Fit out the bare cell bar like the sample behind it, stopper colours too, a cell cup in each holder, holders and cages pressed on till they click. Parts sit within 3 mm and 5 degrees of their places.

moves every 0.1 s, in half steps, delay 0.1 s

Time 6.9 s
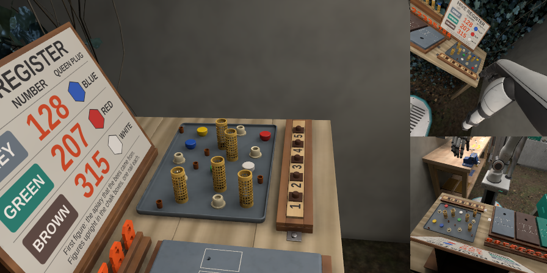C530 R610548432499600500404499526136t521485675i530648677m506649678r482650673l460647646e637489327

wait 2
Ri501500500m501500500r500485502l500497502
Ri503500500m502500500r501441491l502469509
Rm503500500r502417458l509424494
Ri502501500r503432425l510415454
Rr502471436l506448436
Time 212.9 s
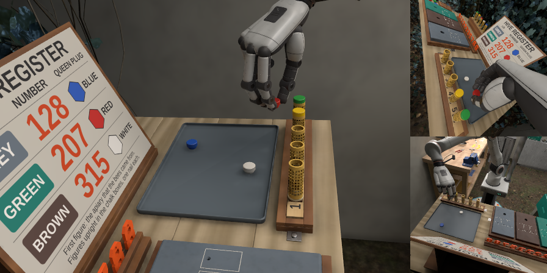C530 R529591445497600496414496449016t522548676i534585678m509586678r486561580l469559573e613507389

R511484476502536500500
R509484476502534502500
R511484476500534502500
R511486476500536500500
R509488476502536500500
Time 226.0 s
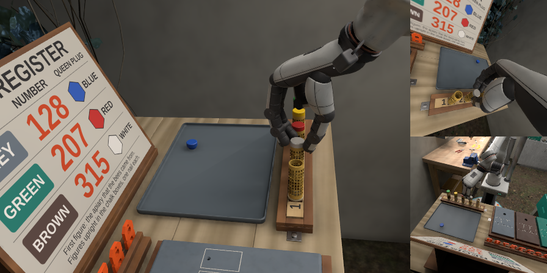C530 R534596409497600502430497571023t521545677i533589678m509589678r486560580l468559573e650496347

Ri500501500r500498509l501498508
Ri500501500l500499505
Rr500500505l500500504
R500496502r500500503l501500502
R500484502r500500503l501500502
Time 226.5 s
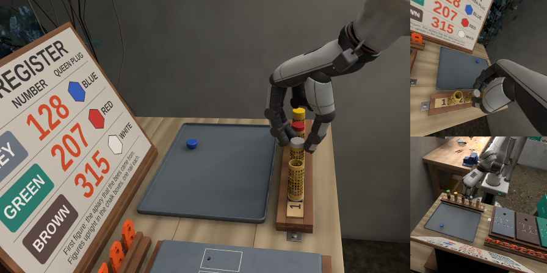C530 R534596409497600502430497571026t521543677i533590678m509590678r486558590l469556582e650496347

R495472505l501500502
R479464519r500499502l500499502
R459462536500498498500
R441474551
R430486561500498500500
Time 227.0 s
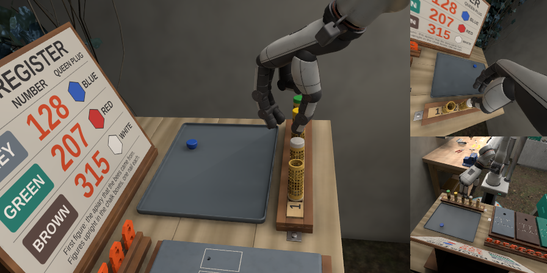C530 R528587415498600502429497571026t521543677i533590678m509590678r486557594l469555585e646496349

R425496566500496502500l501500500
R423500568
R423506566502498502500
R425508566503498504500
R425510566503498504500
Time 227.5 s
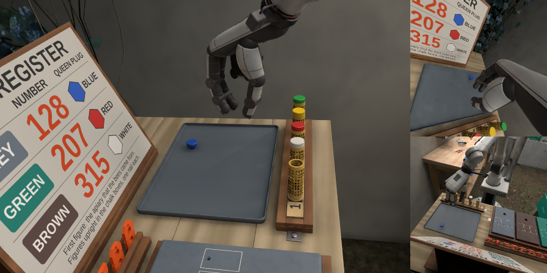C530 R507587432499600501427499569026t521543677i533590678m509590678r486557594l470555585e624497361

R429512563503498504500
R429518563503496504500
R432522561
R445530549503498504500
R459538534
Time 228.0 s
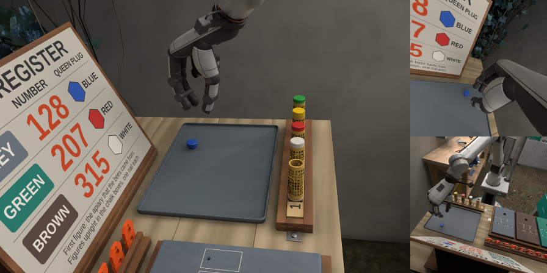C530 R487592449499600501425498567026t521543677i533590678m509590678r486557594l470555585e603506375

R482536517
R497526505
R502512498
hold
hold
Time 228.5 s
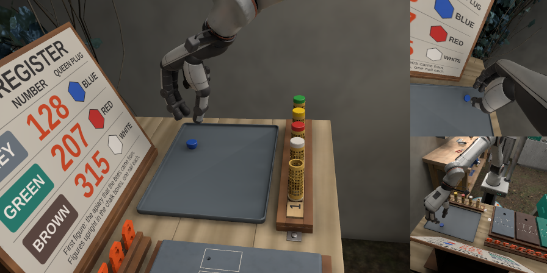C530 R483600452498600502425497566026t521543677i533590678m509590678r486557594l470555585e597511379

R502498500
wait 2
R502512500
R502528498
R502546498
R500554498
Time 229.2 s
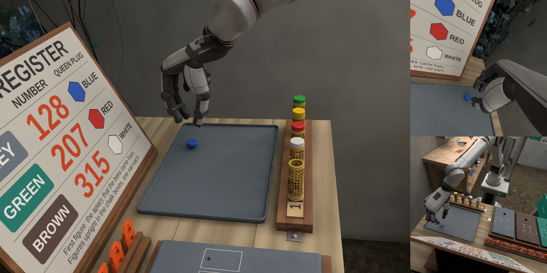C530 R483603452498600502425497566026t521543677i533590678m509590678r486557594l470555585e596511380

R500552500
R502542500
R504532499
R502518500
R502508498
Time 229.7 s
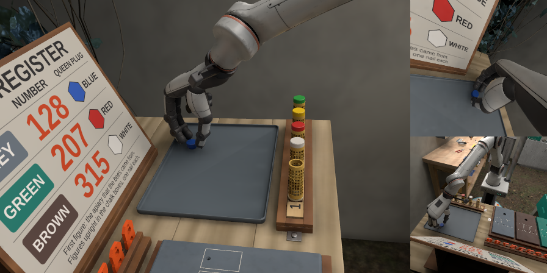C530 R482615452498600502425497566026t521543677i533590678m509590678r486557594l470555585e593514382

hold
hold
R502498500500498500500t501503500i500496500m500497500
Rt500505500i500494500m500495500
Rt500501500i500499500m500499500
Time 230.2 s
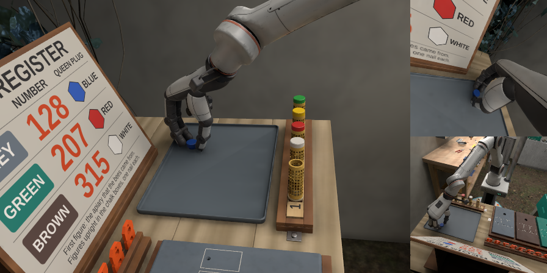C530 R482617452498600502425497566024t521544677i534589678m509589678r486557594l470555585e593514382

Rt500505499i500498499m500498499r500501498l500500499
Rt501509497i499496498m500496498r500500496l500500496
Rt501512497i499494498m500494498r500500496l501501496
Rr500500496l501501496
Ri499494499r500500496l501501496
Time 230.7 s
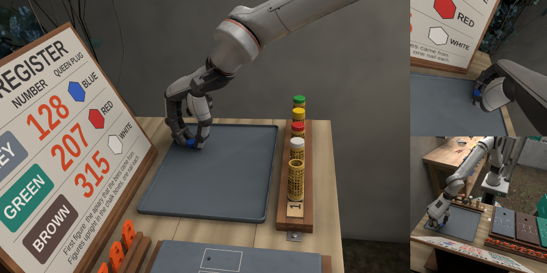C530 R483617452498600502425497566017t521548676i533586678m509587678r486557590l470556581e593514382

Rr500500496
Rr500501496l500501497
Rr500501496l500501497
hold
Rr499501497l500501497
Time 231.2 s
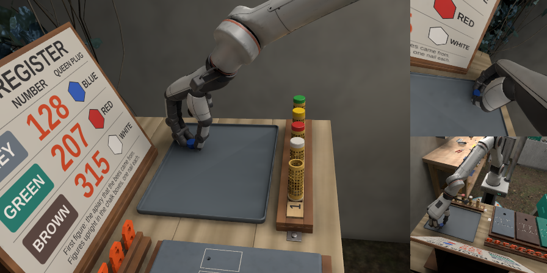C530 R483617452498600502425497566016t521548676i533585678m509586678r487558584l470557576e593514382

hold
Rr499502498l500501498
hold
hold
R504484497r500502498l500501500
R507468493
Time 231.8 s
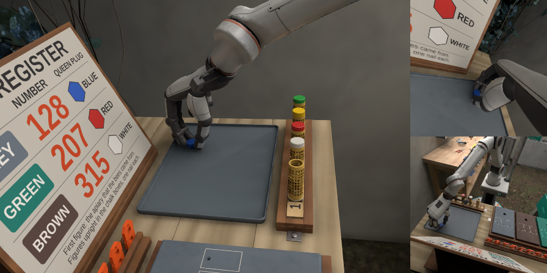C530 R483617452498600502425497566016t521548676i533585678m509586678r486560581l469559573e593514382

R517452479
R529446465500502500500
R543444449
R553452435500502500500
R558458429500504498500
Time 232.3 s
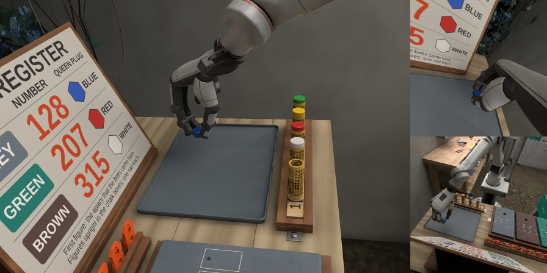C530 R489605445497600502425496566016t521548676i533585678m509586678r486561579l469560572e602507375

R562462426
R562466426498502498500
R564470426
R563470424497502496500
R563470424497504496500
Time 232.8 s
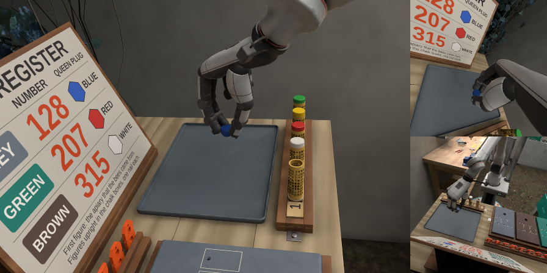C530 R505596426496600503427495568016t521548676i533585678m509586678r486561579l469560572e621498361

R563474424
R563476424497502496500
R561478424497502496500
R560482426
R553496437497502496500
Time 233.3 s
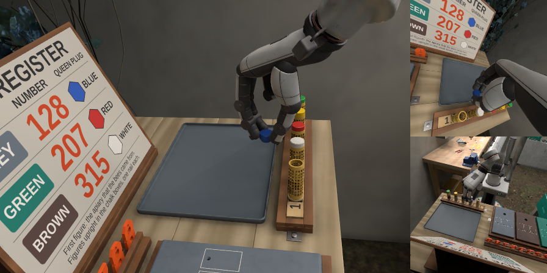C530 R522589405496600503429495571016t521548676i533585678m509586678r486561579l469560572e644496351

R543508449
R524520470
R509524491
R502518500
hold
